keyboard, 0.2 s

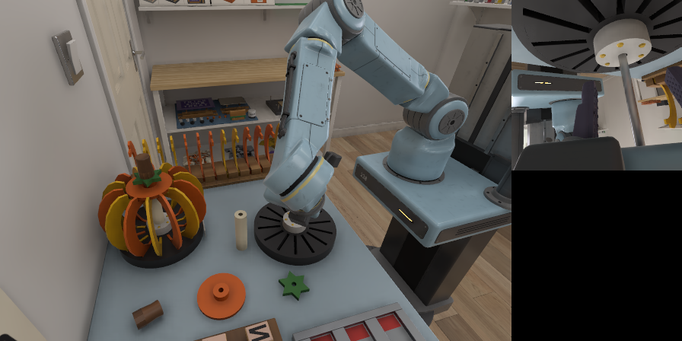R 112 385 416, 26 83 50, -88 0 48, 62. Camera 1311, 0 56 83, 100 -1 0

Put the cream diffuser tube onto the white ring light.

> r44
